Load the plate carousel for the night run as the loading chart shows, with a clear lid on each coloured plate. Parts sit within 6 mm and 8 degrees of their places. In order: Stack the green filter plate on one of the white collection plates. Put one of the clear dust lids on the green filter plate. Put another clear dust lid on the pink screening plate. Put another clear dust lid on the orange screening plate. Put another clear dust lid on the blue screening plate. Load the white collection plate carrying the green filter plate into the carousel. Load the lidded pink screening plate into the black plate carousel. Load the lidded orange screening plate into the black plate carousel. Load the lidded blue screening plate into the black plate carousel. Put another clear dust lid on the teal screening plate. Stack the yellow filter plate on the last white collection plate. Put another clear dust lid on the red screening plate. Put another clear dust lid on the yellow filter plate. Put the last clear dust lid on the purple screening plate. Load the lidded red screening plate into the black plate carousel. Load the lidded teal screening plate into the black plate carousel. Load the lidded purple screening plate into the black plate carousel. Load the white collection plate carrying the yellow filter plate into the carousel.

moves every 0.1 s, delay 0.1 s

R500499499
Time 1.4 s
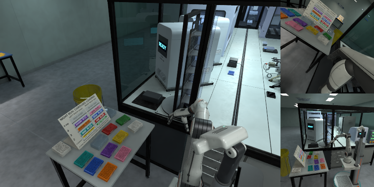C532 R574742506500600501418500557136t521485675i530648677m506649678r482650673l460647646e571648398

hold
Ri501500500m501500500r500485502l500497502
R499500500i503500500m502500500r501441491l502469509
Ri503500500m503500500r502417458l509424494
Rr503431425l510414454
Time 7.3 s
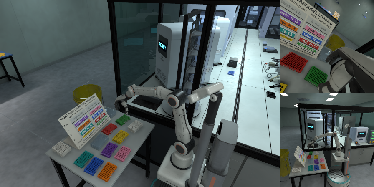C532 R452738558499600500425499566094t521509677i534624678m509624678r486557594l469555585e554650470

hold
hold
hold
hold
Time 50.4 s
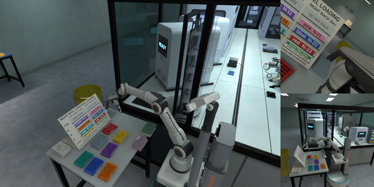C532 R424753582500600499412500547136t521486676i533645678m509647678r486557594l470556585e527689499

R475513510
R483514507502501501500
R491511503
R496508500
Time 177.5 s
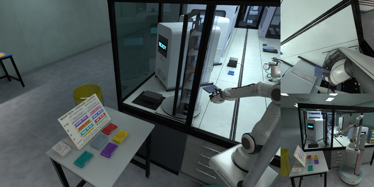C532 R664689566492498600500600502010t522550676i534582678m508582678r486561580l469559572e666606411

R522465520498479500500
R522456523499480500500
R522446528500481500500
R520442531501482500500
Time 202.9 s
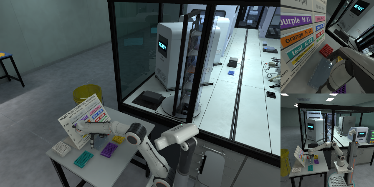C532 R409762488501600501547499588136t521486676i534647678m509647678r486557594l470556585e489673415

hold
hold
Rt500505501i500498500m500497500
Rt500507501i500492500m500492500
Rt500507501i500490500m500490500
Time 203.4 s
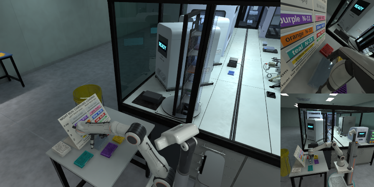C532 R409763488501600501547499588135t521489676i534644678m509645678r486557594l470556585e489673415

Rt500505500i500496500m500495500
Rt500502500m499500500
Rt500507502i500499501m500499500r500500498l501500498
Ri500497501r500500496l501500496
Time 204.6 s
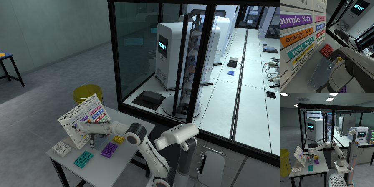C532 R408760487500600501547499588126t521492676i534639677m509640678r486558585l469557576e490673415

R482492464
R477497456500501499500
R476499454
R477501455
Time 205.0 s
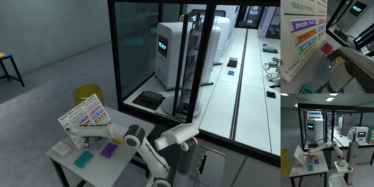C532 R399757469501600501548498588126t521492676i534639677m509640678r486559584l469557576e485675409

R479501459500500500500
R482504465
R486507471
R490509479
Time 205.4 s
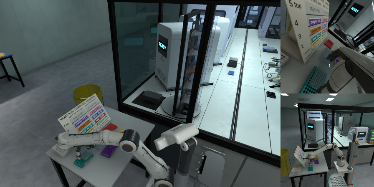C532 R391759454501600502548497588126t521492676i534639677m509640678r486559584l469557576e479678405

R493509486499500501500
R496509493
R499507497
hold
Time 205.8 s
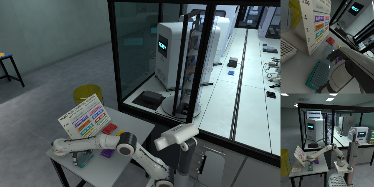C532 R388763449501600502548498588126t521492676i534639677m509640678r486559584l469557576e477680403

hold
R501499500
hold
hold
hold
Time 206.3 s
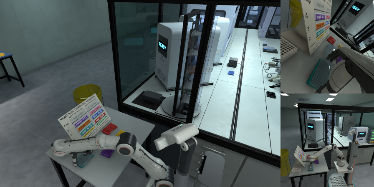C532 R388764448501600501548498588126t521492676i534639677m509640678r486559584l469557576e477680403

hold
R501500500502501501500
R500501499504501502500
R499501498505500503500
R499501499504500502500
R500504500503501501500
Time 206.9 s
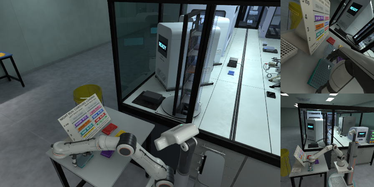C532 R387764448498600507549495587126t521492676i534639677m509640678r486559584l469557576e477679402

R500506500
R501503501
R501500502
R501499505
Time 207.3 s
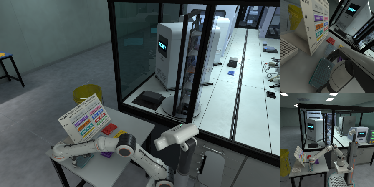C532 R387766448497600509550493587126t521492676i534639677m509640678r486559584l469557576e477680402

R500499506
R500499505499500500500
R500500502498500500500
R501502501497500499500
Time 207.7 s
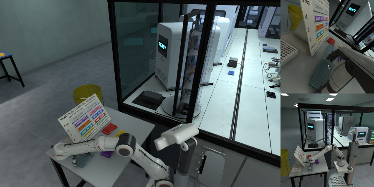C532 R386766450498600508550494587126t521492676i534639677m509640678r486559584l469557576e476680403

R501503501496499498500
R501503502496500498500
R501502501497500499500i499496501
R501501501498500499500
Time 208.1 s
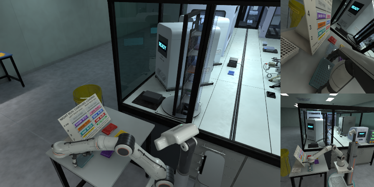C532 R386768450500600503549498587126t521492676i534639677m509640678r486559584l469557576e474682404

R501499500499500500500
R501499500
hold
R502499500
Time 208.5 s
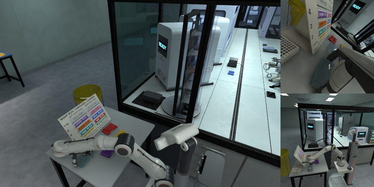C532 R386768450501600501549499587126t521492676i533639678m509640678r486559584l469557576e474682404

R509499496
R518499491
R525498486
R530498482
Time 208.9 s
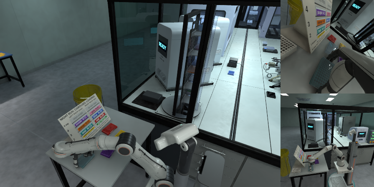C532 R391769447500600501549499587126t521492676i533639678m509640678r486559584l469557576e480677403

R533498481
R533499481
R533499481
R533499481
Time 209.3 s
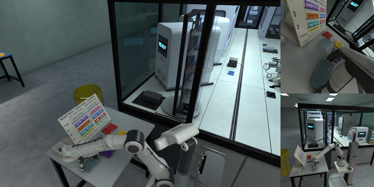C532 R407768438500600501549499587126t521492676i533639678m509640678r486559584l469557576e493669399

R533499481
R533499481
R533499482
R533498483
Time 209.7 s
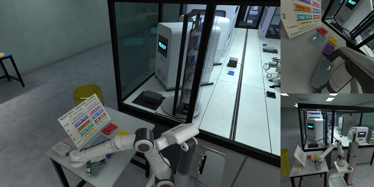C532 R420768431500600501549499587126t521492676i533639678m509640678r486559584l469557576e505664397

R535499489
R536499496500501499500
R536499506
R533499515
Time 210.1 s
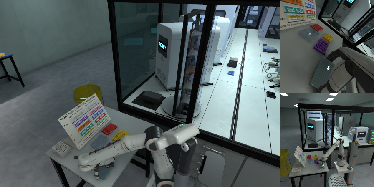C532 R435768427499600502549499587126t521492676i533639678m509640678r486559584l469557576e519661396

R529499522
R527499526
R526499528
R526499528500501499500
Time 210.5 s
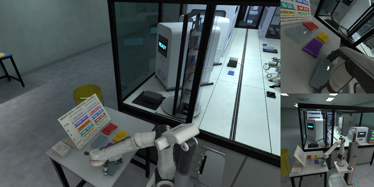C532 R447768437500600501549499587126t521492676i533639678m509640678r486559584l469557576e529660397

R526499528
R526499529
R525499529
R525499528t499506501i500496501m501497500
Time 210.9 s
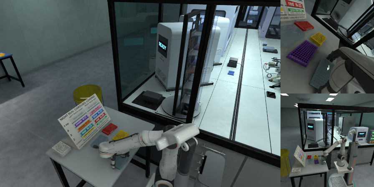C532 R458768449500600500550500587126t521492676i533639678m509640678r486559584l469557576e538660395

R525499528
R526499528
R526499529
R525499528
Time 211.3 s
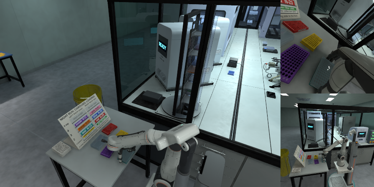C532 R469768462500600500550500587126t521492676i534639678m510640678r486559584l469557576e543661392

R525499528
R525499528
R524499528
R523499527501501499500
